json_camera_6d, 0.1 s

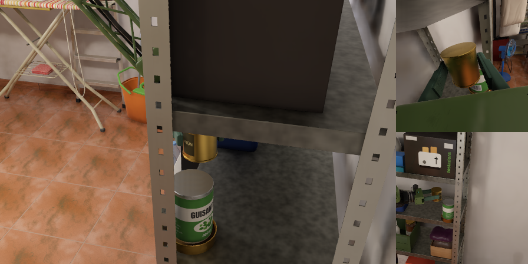R 4 9 733, 22 48 -85, -97 11 -19, 64. Camera 564, 1 -85 -52
{"arm": {"position": [0.004, 0.009, 0.733], "rotation": [-0.001, -0.870, -0.492, -0.975, 0.111, -0.195], "gripper": 0.064}}

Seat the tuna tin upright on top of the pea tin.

{"arm": {"position": [-0.003, 0.019, 0.710], "rotation": [0.003, -0.881, -0.474, -0.992, 0.059, -0.116], "gripper": 0.054}}
